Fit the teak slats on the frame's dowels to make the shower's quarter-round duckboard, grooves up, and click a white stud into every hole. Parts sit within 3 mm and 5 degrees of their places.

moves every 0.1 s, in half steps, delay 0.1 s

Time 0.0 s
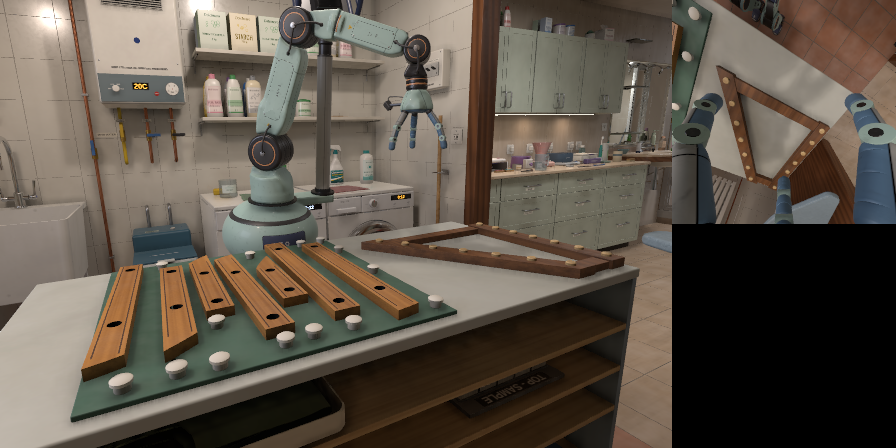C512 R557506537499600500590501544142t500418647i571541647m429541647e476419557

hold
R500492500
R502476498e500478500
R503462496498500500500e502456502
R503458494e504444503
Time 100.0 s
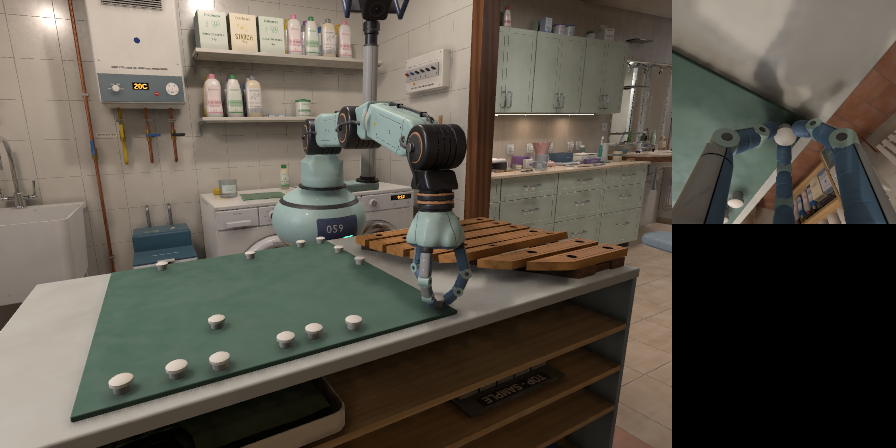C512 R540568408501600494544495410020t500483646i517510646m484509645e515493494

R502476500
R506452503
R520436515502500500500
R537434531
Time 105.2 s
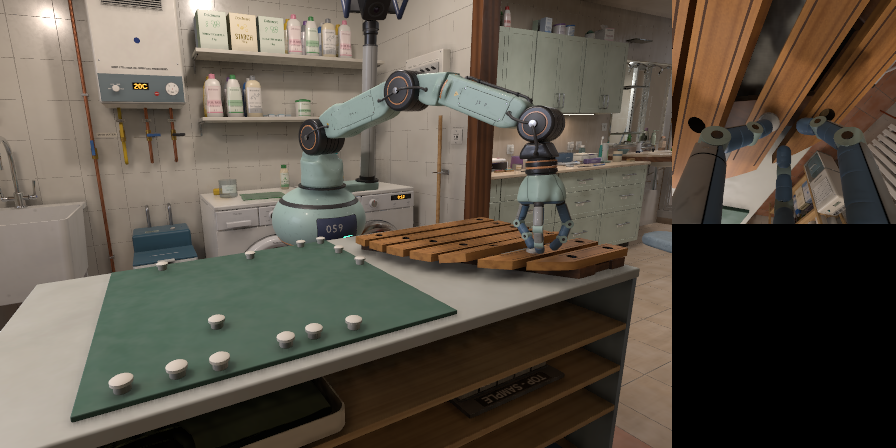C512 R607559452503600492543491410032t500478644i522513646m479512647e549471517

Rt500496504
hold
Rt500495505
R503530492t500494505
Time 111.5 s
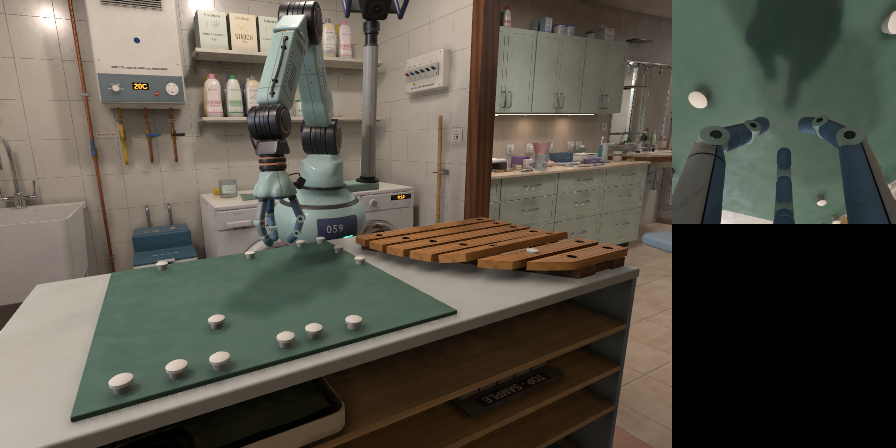C512 R463553463502600497544496410039t500472647i523514646m476514647e479426522

R391500508
R393500508502500502500
R393498508
R393498508502500502500
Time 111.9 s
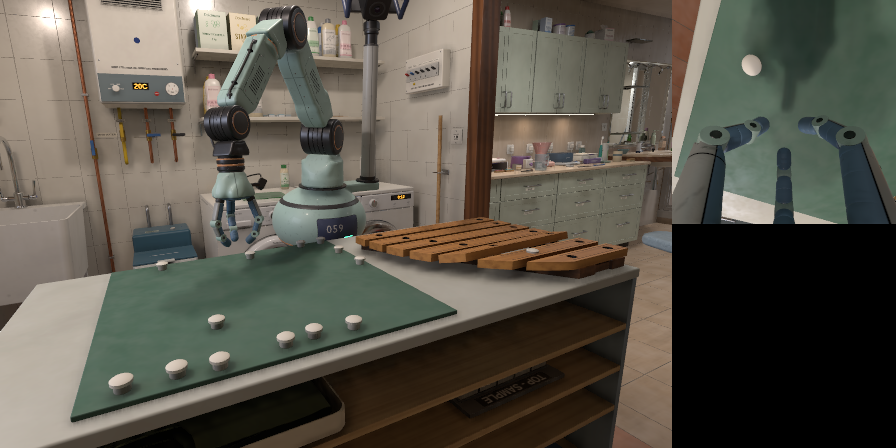C512 R437553465501600498544498410039t500472647i523514646m476514647e465430522

R393500508
R393500508502500502500
R393502508
R395514509502502502500
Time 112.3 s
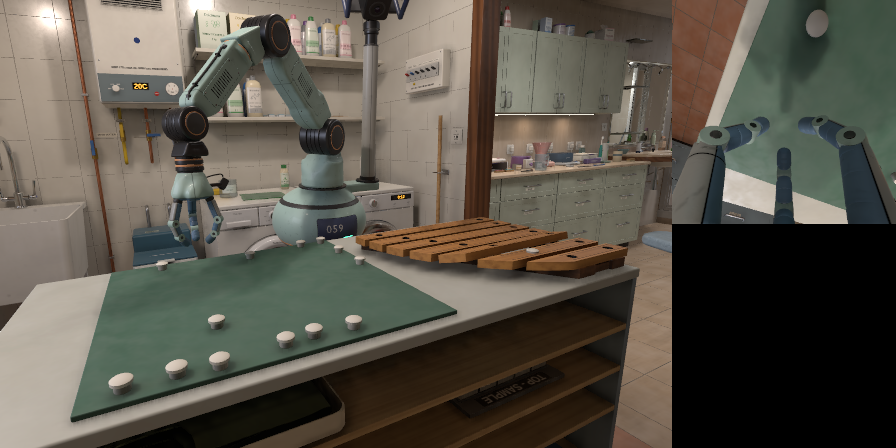C512 R413553467500600499544499410039t500472647i523514646m476514647e453435522

R399526507
R424530505502500502500
R451526504
R475516502
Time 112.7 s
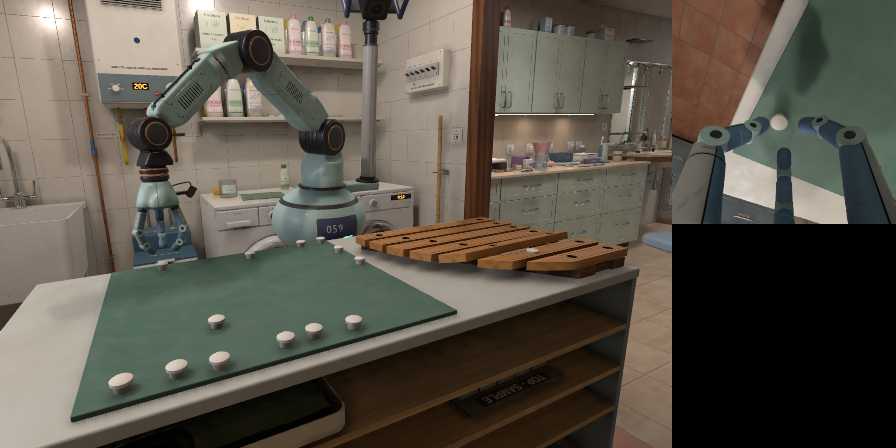C512 R396559468500600500543500410039t500472647i523514646m476514647e443444521

hold
hold
hold
hold
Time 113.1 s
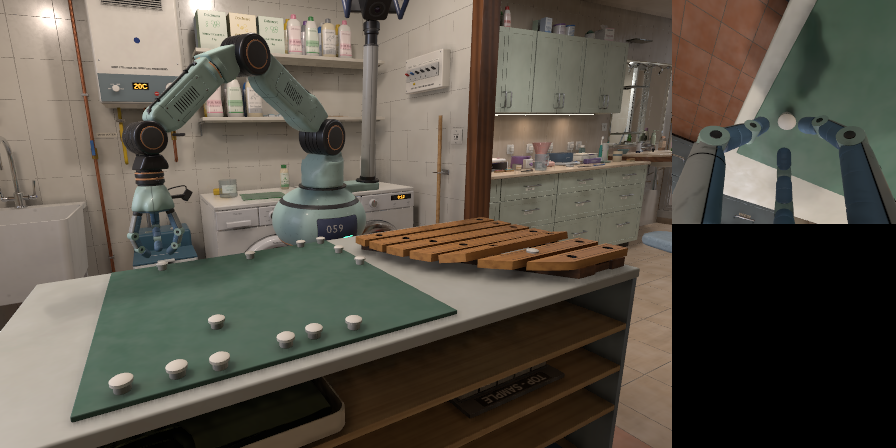C512 R395559469499600500543500410039t500472647i523514646m476514647e442445521

R504518499
R507536497
R505540497
R500532498
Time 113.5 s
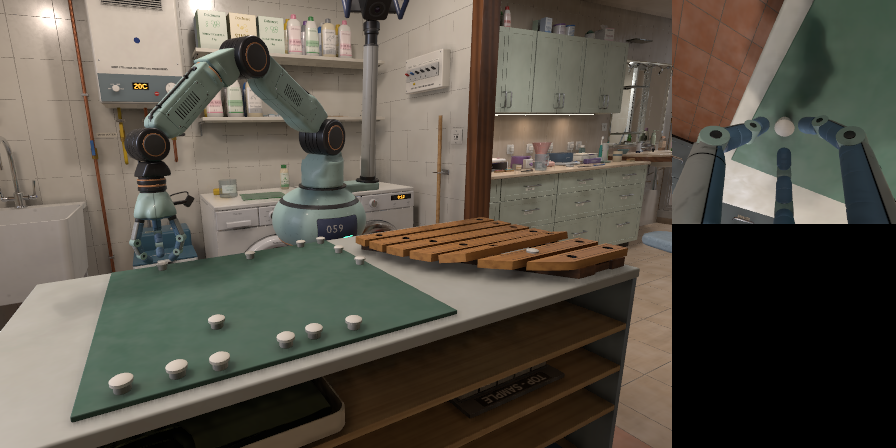C512 R396565468499600500543501410039t500472647i523514646m476514647e441447519

R500518500
hold
hold
hold
Rt500506500i496498500m504497500
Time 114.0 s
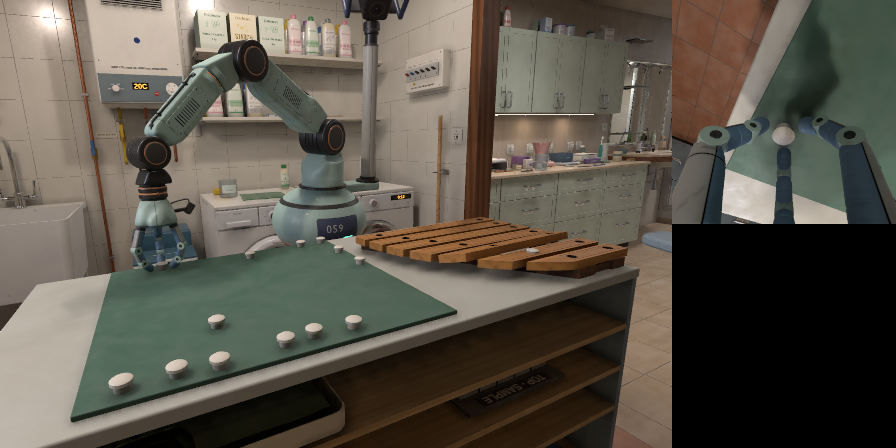C512 R396568468499600500543500410039t500472647i523514646m476514647e441449518

hold
Rt500506499i496498500m504497500
Rt500506500i496498500m505498500
Rt500506500i496498500m505498500
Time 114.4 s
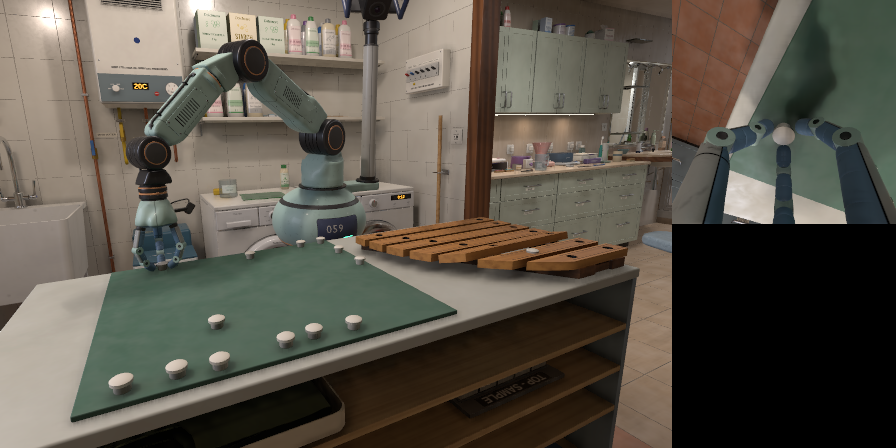C512 R396568468499600500543500410029t500479647i520512646m480511647e441449518

Rt500505500i496498500m505498500
Rt500501500i499499500m505497500
Rt500506497i494496497m507496496
Rt500512494i486492492m514492492
hold
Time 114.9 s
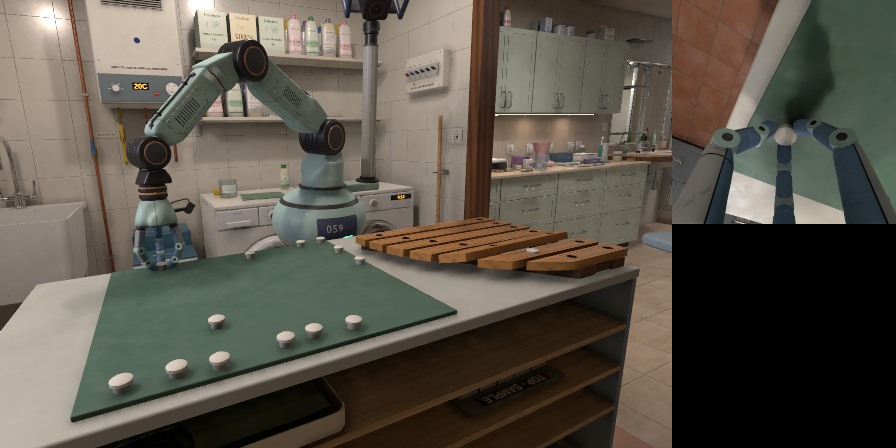C512 R396567468499600500543500410023t500482647i518510647m483510647e441449518

Rm512493493
hold
Ri487492493m513493493
hold
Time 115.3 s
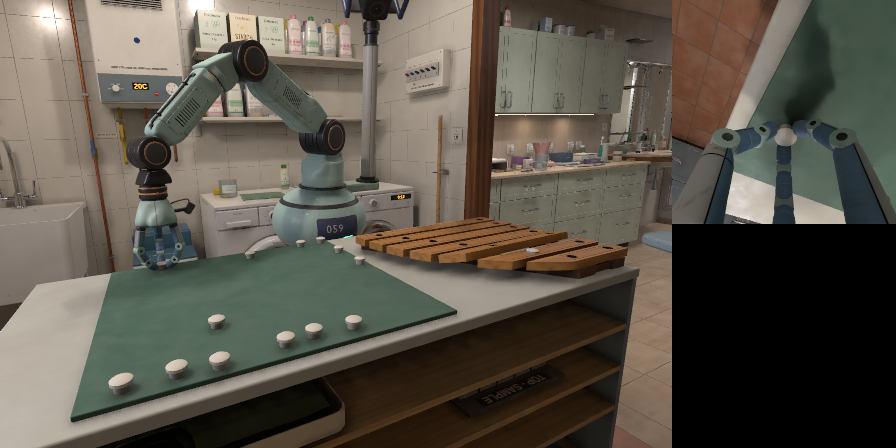C512 R396568468499600500543500410020t500483646i517510646m484509646e441449518

Rt500511495i486491493m514492493
R500486500t500512494
R502462500i485491492m515492492
R514440502
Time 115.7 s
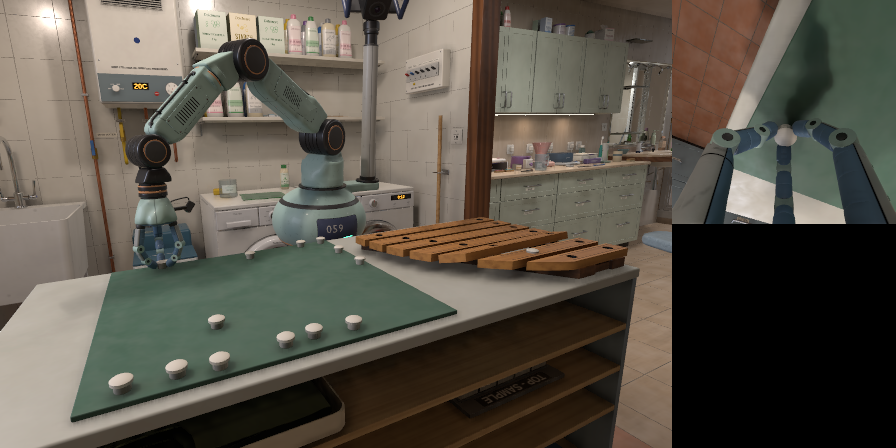C512 R396564468499600500543500410020t500484646i517510646m484509646e442447519

R536428504t500512494
R564438505i484490491m516491491
R590466507t500513494i483489491m517491491
R604488509t500514493i482489490m518490490
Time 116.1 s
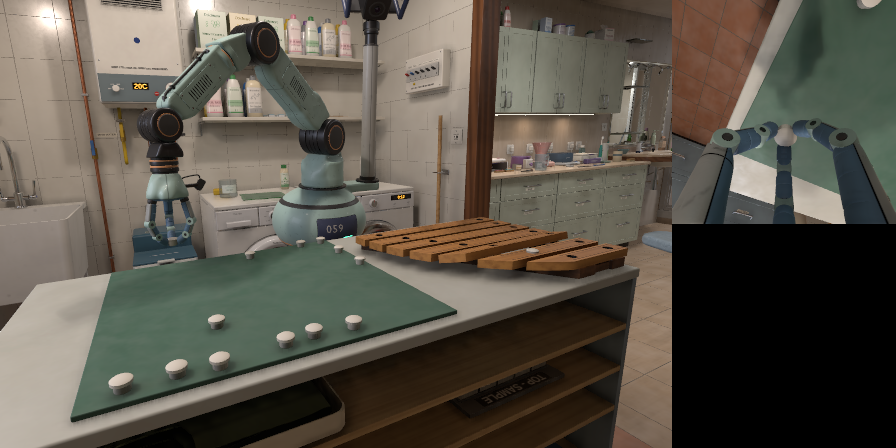C512 R406552469499600500543500410020t500484646i517510646m484509646e448437523

R610496508
R612500509
R610502508
R610502508
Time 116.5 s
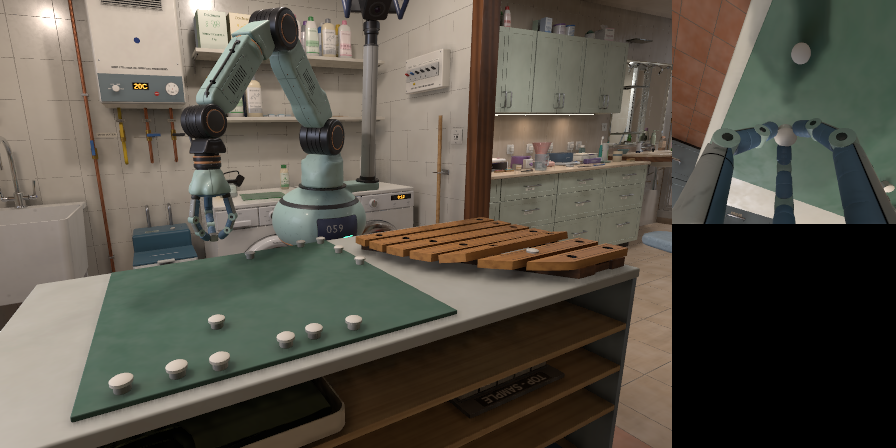C512 R433552471498600500543501410020t500484646i517510646m484509646e464427525

R612502511
R614502511
R612502509
R612500509
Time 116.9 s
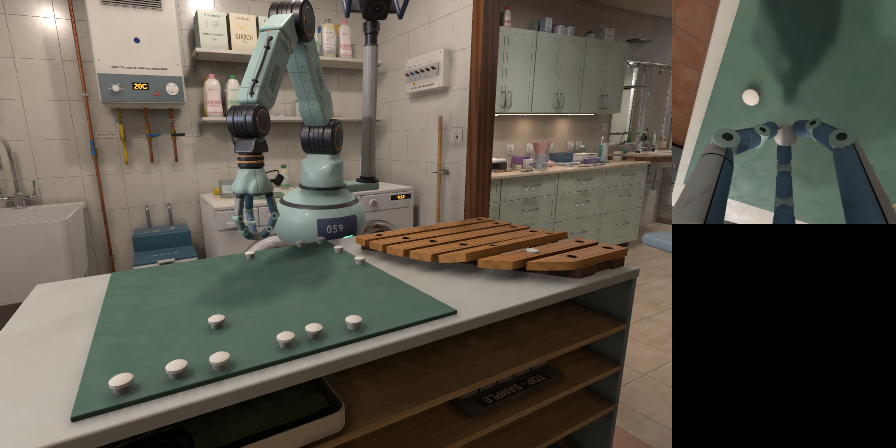C512 R457552473498600500543501410020t500484646i517510646m484509646e476423527

R610500508
R610502510
R614502509
R612500509
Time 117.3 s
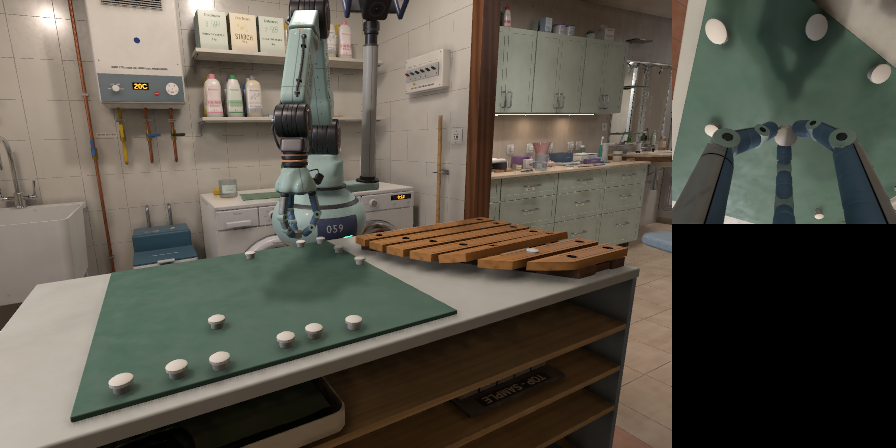C512 R478552475498600500543501410020t500484646i517510646m484509646e485421528

R612500511
R608500508
R610502508501500496500
R612502509
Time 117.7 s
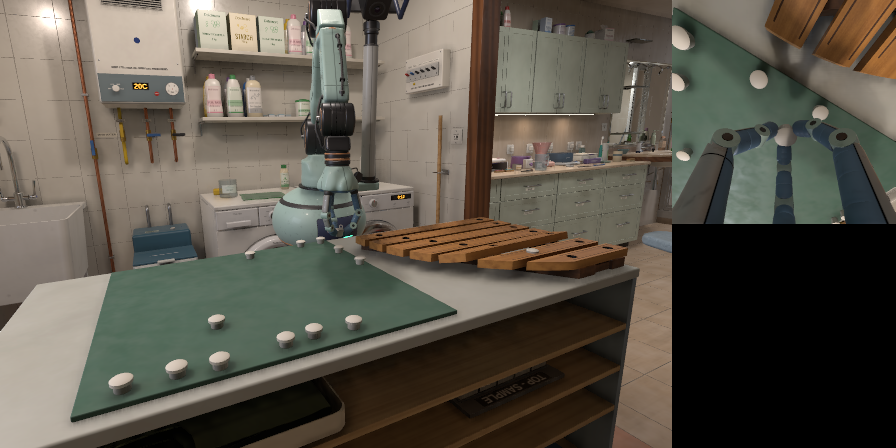C512 R505552477498600500543501410020t500484646i517510646m484509646e499421530

R612500509
R610500510
R608502510
R612502509
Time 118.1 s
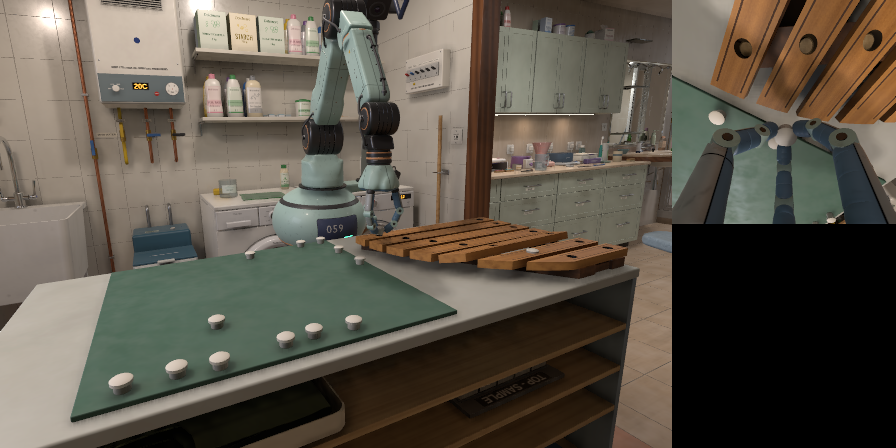C512 R526552479499600500543501410020t500484646i517510646m484509646e507422531

R612500509
R610500510
R610500510
R610502510
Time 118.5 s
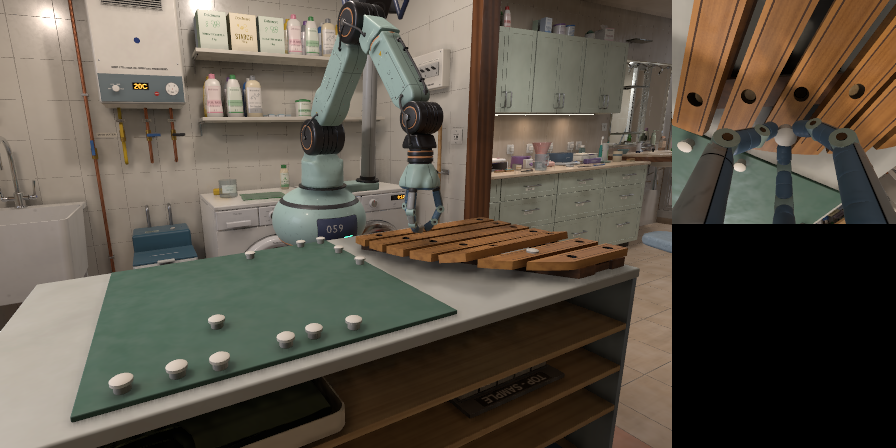C512 R554553482499600500543501410020t500484646i517510646m484509646e521426531

R610502510
R610500510
R610500508
R612500509
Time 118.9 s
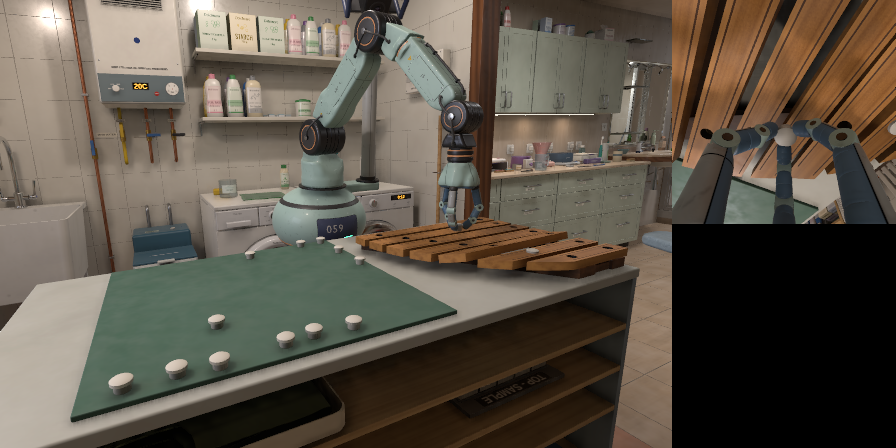C512 R575553483499600500543501410020t500484646i517510646m484509646e530431531

R612502511
R612502511
R612500511
R610500510i481489489m518491490
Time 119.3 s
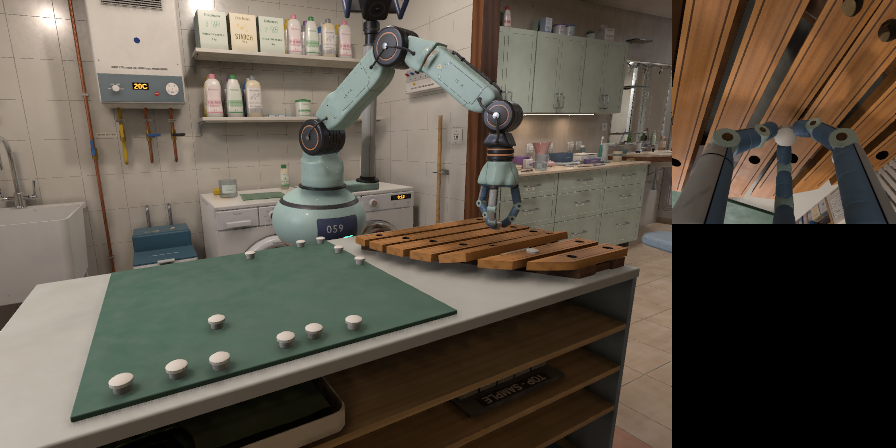C512 R602553486498600500543501410020t500484646i517510646m484509646e546444532

R608502510
R608506508
R610510508
R598516508
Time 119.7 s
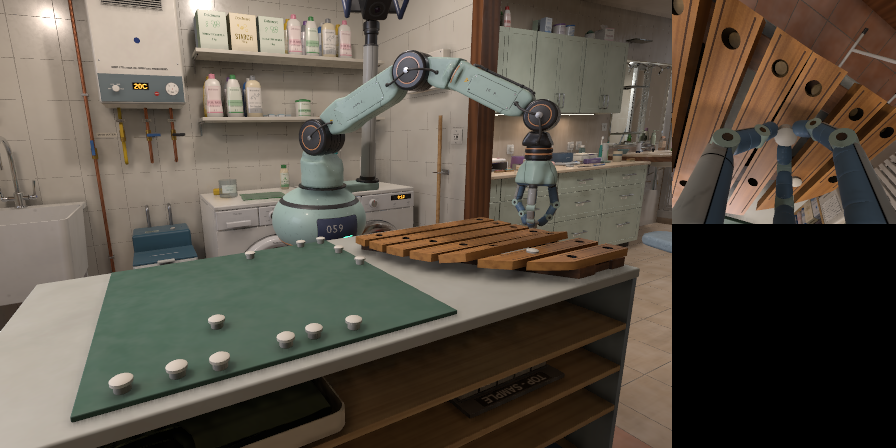C512 R626554488498600500543501410020t500484646i517510646m484509646e559462533

R574516506
R544510503
R518504499
hold
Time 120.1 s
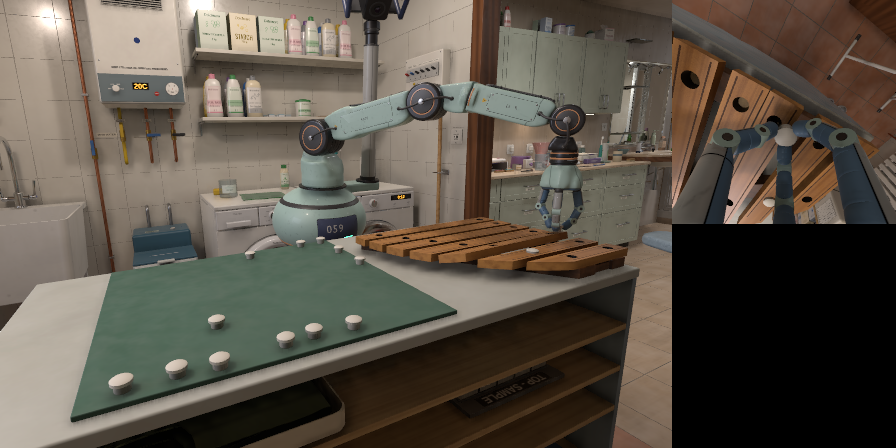C512 R637557489498600500543501410020t500484646i517510646m485510646e565476534

hold
hold
hold
R494510501
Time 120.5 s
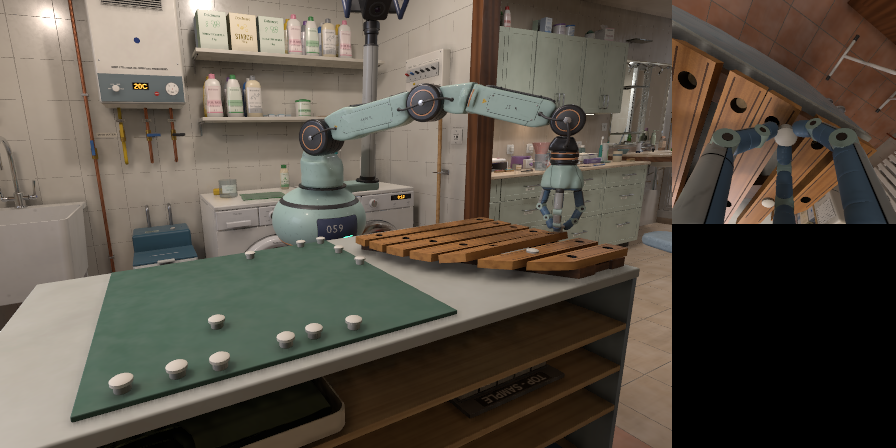C512 R637557489499600500543500410020t500484646i517510646m485510646e565477534

R490518500
R492520501
R496520501
R496518501m516490491
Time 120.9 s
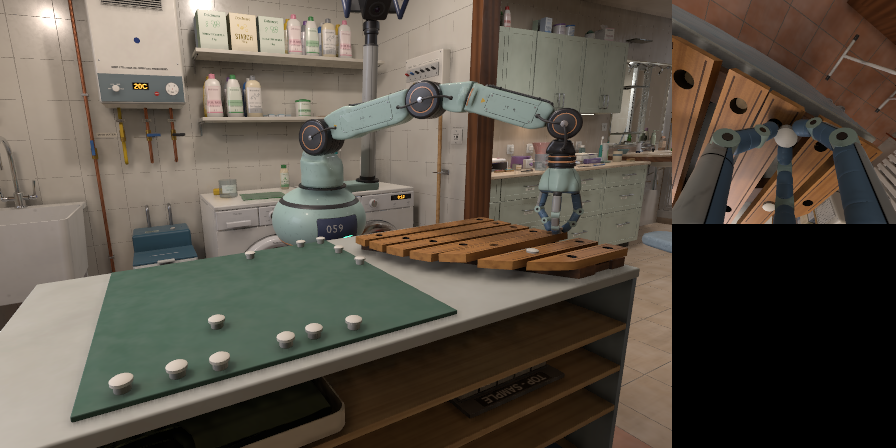C512 R635559489499600500543500410015t500486645i515508644m487509644e564475533

R498512502t501510495i484491491
hold
Rt501511495m512491493
hold
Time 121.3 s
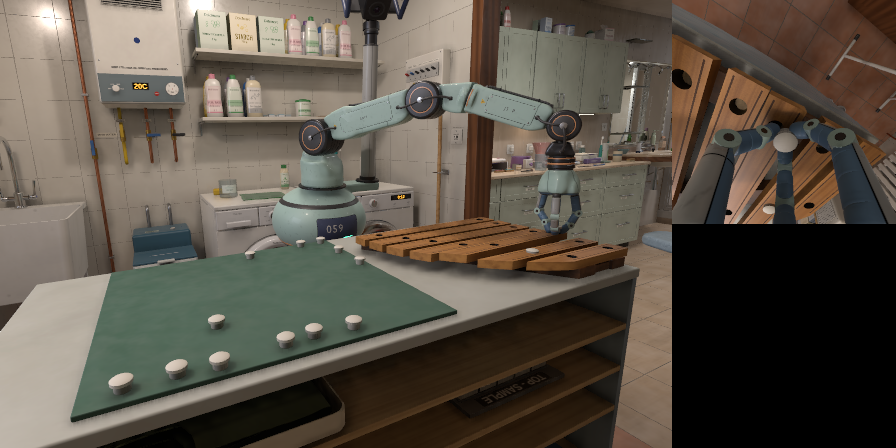C512 R635560489500600500543500410014t500486645i514508644m488508644e564475533

hold
R500496500
R500484502
R500484500
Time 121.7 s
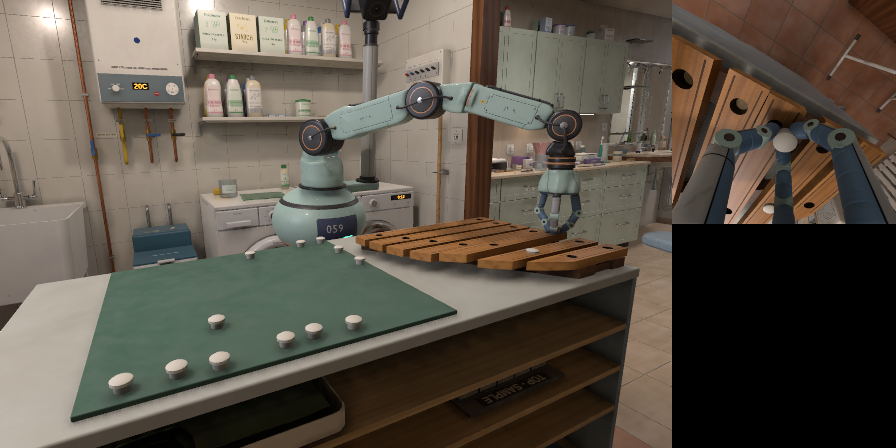C512 R635559489499600500543500410014t500486645i514508644m486506644e564474534

hold
Rt501511494i485491492m514495493
hold
R500498500
